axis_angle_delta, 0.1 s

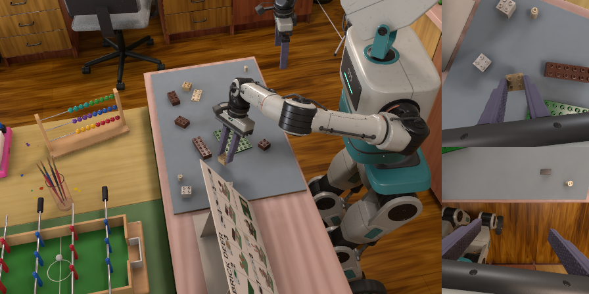R 305 -318 1023, 0 0 -100, 0 -100 0, 128. L 531 37 883, 25 21 -94, 64 -77 0, 30. Base. Camera 562 1138 2112, -1 -68 -73, -100 5 -3

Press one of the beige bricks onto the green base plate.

right position: 0.0 0.0 0.0
left position: -2.3 -4.4 0.2; rotation: -0.05 0.03 -1.00 9.0; gripper: 0.0
base: 0.0 0.0 0.0
